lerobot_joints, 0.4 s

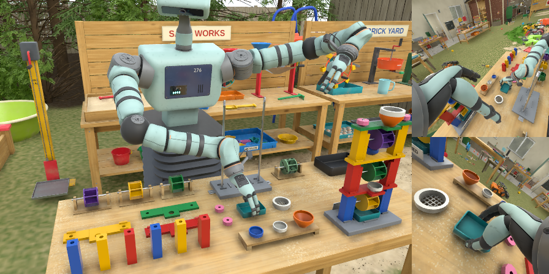R joints 73 20 -80 83 47 -76 123, 531 71 20, 1 24 -97, 100 -5 0, 51, tips 13 7 104, 18 71 105, 4 72 105. L joints 67 98 -42 93 162 -85 17, 476 333 380, -27 -42 -87, -84 54 0, 81, tips 13 10 103, 18 -89 104, 3 -90 105. Torso joints 198. Base. Camera 1275 -373 594, -87 34 -37, 36 93 1
{"right_j1.pos": 73.0, "right_j2.pos": 20.0, "right_j3.pos": -80.5, "right_j4.pos": 83.4, "right_j5.pos": 47.3, "right_j6.pos": -76.5, "right_j7.pos": 122.6, "right_grip.pos": 64, "right_thumb_x.pos": 12.7, "right_thumb_y.pos": 7.4, "right_thumb_z.pos": 104.4, "right_index_x.pos": 17.9, "right_index_y.pos": 70.7, "right_index_z.pos": 105.1, "right_middle_x.pos": 3.6, "right_middle_y.pos": 71.6, "right_middle_z.pos": 105.1, "left_j1.pos": 67.3, "left_j2.pos": 97.6, "left_j3.pos": -41.5, "left_j4.pos": 92.6, "left_j5.pos": 162.5, "left_j6.pos": -85.3, "left_j7.pos": 16.6, "left_grip.pos": 100, "left_thumb_x.pos": 12.8, "left_thumb_y.pos": 10.3, "left_thumb_z.pos": 103.3, "left_index_x.pos": 17.8, "left_index_y.pos": -89.0, "left_index_z.pos": 104.3, "left_middle_x.pos": 3.4, "left_middle_y.pos": -89.5, "left_middle_z.pos": 105.2, "t1.pos": 198.4, "forward.pos": 0.0, "left.pos": 0.0, "turn_left.pos": 0.0}

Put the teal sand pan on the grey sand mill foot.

{"right_j1.pos": 78.2, "right_j2.pos": 25.6, "right_j3.pos": -75.8, "right_j4.pos": 91.8, "right_j5.pos": 57.2, "right_j6.pos": -84.0, "right_j7.pos": 122.3, "right_grip.pos": 45, "right_thumb_x.pos": 13.6, "right_thumb_y.pos": 25.2, "right_thumb_z.pos": 102.4, "right_index_x.pos": 17.8, "right_index_y.pos": 58.7, "right_index_z.pos": 104.1, "right_middle_x.pos": 3.6, "right_middle_y.pos": 64.6, "right_middle_z.pos": 104.1, "left_j1.pos": 67.2, "left_j2.pos": 97.6, "left_j3.pos": -41.5, "left_j4.pos": 92.7, "left_j5.pos": 162.4, "left_j6.pos": -85.2, "left_j7.pos": 16.5, "left_grip.pos": 100, "left_thumb_x.pos": 12.8, "left_thumb_y.pos": 10.3, "left_thumb_z.pos": 103.3, "left_index_x.pos": 17.8, "left_index_y.pos": -89.0, "left_index_z.pos": 104.3, "left_middle_x.pos": 3.4, "left_middle_y.pos": -89.5, "left_middle_z.pos": 105.2, "t1.pos": 199.1, "forward.pos": 0.2, "left.pos": -0.1, "turn_left.pos": 0.0}
